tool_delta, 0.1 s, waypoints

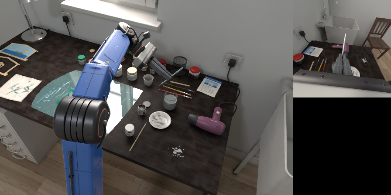R 122 665 766, 77 54 -33, -41 2 -91, 4. Camera 881, 2 73 69, 100 -3 0

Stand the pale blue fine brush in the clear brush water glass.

R515482551503511497496
